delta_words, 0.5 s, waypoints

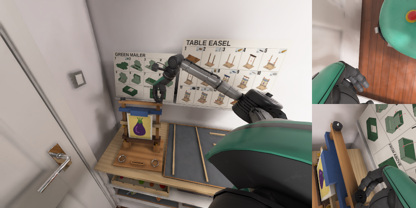R 22 290 510, 3 97 -24, -58 21 79, 20, tips 14 30 124, 24 67 125, 6 63 124, -10 41 58, -21 41 53. L -288 968 -306, 27 72 -64, 51 -67 -54, 25, tips 15 -27 124, 21 -67 126, 4 -66 125, -12 -68 122, -27 -70 109. Base. Head -36 31. Camera 1450, 1 53 85, 100 -1 0

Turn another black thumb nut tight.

R left 2 away 1 tipnear 1 cw 51 tipright 9 close 14t504519494i498491498m500493497r500501499l500500499 L right 0 open 1t500500500i500500499m500501500l500499500 B500500500 E500500
